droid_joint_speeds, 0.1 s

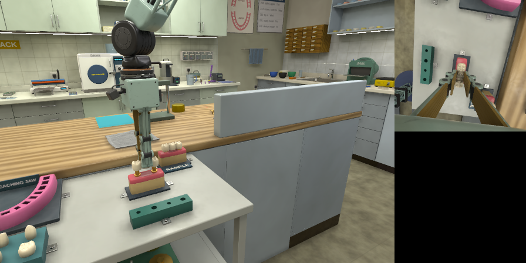R joints -39 42 99 0 39 129, 647 504 112, 0 0 -100, 100 1 0, 23. Torso joints 165. Camera -17 657 408, 85 -43 -31, -45 -89 -1

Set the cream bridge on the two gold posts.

[0.01, 0.04, 0.02, 0.00, -0.05, -0.01, 0.92, 0.000]
